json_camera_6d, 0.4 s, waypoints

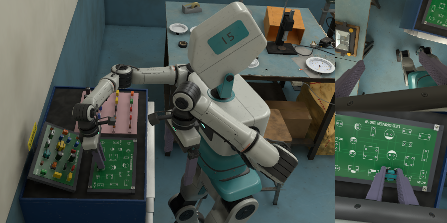R -255 196 1529, 13 75 65, 2 66 -75, 25. L 30 156 1177, -7 76 65, -40 -62 68, 128. Base. Camera 1202, 7 -76 -65
{"right": {"position": [-0.255, 0.196, 1.529], "rotation": [0.991, -0.113, -0.068, 0.023, 0.656, -0.754], "gripper": 0.025}, "left": {"position": [0.030, 0.156, 1.177], "rotation": [-0.914, 0.215, -0.345, -0.401, -0.617, 0.677], "gripper": 0.128}, "base": [0.000, 0.000, 0.000]}

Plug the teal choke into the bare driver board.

{"right": {"position": [-0.255, 0.198, 1.529], "rotation": [0.992, -0.111, -0.066, 0.023, 0.653, -0.757], "gripper": 0.000}, "left": {"position": [0.031, 0.156, 1.177], "rotation": [-0.914, 0.216, -0.345, -0.401, -0.617, 0.677], "gripper": 0.128}, "base": [0.000, 0.000, 0.000]}
